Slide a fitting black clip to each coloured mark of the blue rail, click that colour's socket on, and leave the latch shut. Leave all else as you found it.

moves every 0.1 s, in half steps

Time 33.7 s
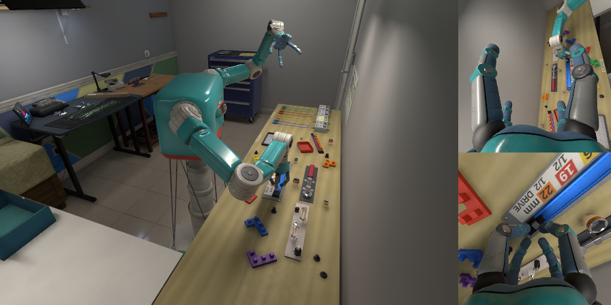C532 R555674465500600500594500465022t500482623i518500623m500518623r482500623e515624405 L570554562513542410402494483126t500573623i573500623m500427623r427500623e537590643

R500508500500502500500
R499520498500504500500e493518504
R497528499500506500500
R498528501
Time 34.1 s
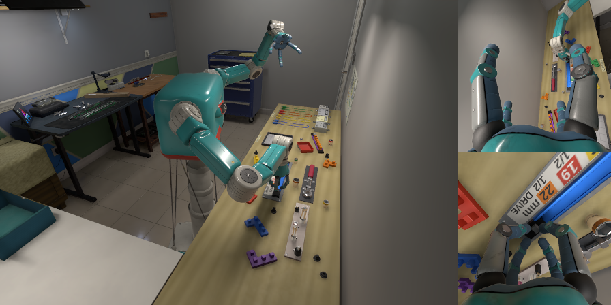C532 R556678465500600500593500463022t500482623i518500623m500518623r482500623e514627406 L570554562513542410402494483126t500573623i573500623m500427623r427500623e537590643

R500524500
R499514498
R497506499
hold
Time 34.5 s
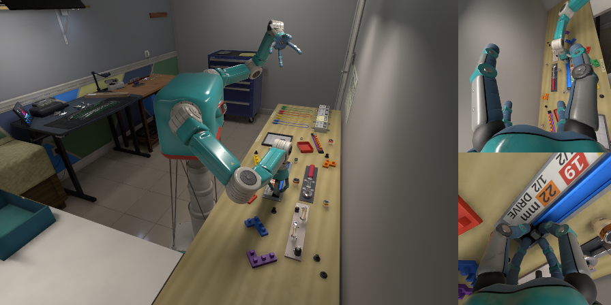C532 R556682465500600500593500462022t500482623i518500623m500518623r482500623e513629406 L570554562513542410402494483126t500573623i573500623m500427623r427500623e537590643

hold
Rr499500500
hold
Rt500504500i496500500m500495500r504500500
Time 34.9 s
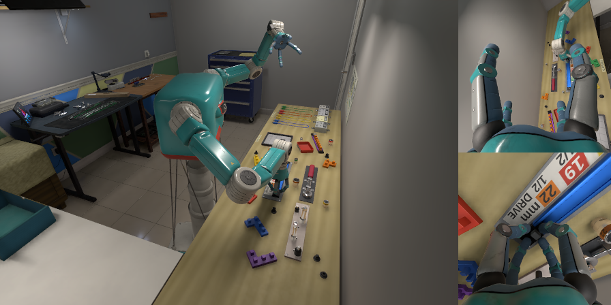C532 R556682465500600500593500462022t500482623i518500623m500518623r482500623e513629406 L570554562513542410402494483126t500573623i573500623m500427623r427500623e537590643

Rt500505500i495500500
Rm500494500r505500500
Rt500505500i495500500m500499499r505500500
Rt500505500i495500500r505500500
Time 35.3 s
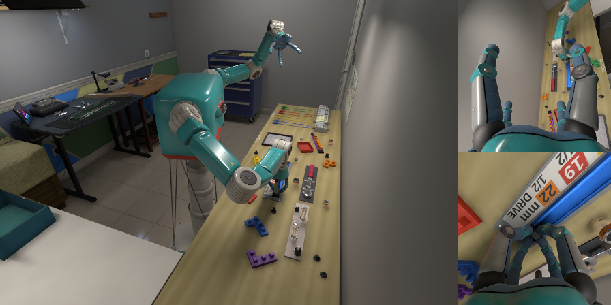C532 R556682465500600500593500462015t500487623i513500623m500516624r487500623e514629406 L570554562513542410402494483126t500573623i573500623m500427623r427500623e537590643

Rt500505500i495500500r505500500
Rt500499500i500500499r505500500
Rt500501499i498500499m500498499r502500499
Rt500514492i480500488m500480489r518500488
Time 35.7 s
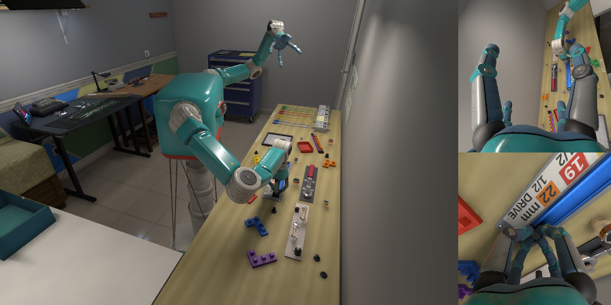C532 R556682465500600500593500462014t500488623i513500624m500516623r491500624e514629406 L570554562513542410402494483126t500573623i573500623m500427623r427500623e537590643

R500500500t500526482i465500472m500466474r532500471
Rt500528478i462500465m500464469r536500465
Rt500523484i467500474m500470478r531500474
Ri468500474
